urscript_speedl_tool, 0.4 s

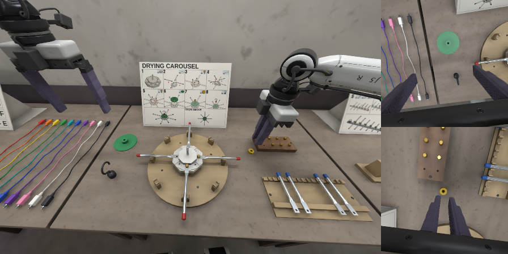R 250 356 314, 0 100 0, -4 0 -100, 18. L -321 217 316, 0 100 0, 100 0 -4, 128. Base. Camera 1226, 0 68 73, 100 0 0

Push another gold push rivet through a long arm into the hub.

speedl(in_tool([0.158, -0.053, 0.011, 0.00, 0.00, 0.00]), a=5) # right
rq_move(218) # right
speedl(in_tool([0.000, 0.000, 0.000, 0.00, 0.00, 0.00]), a=5) # left
rq_move(0) # left
set_base([0.000, 0.000, 0.000])
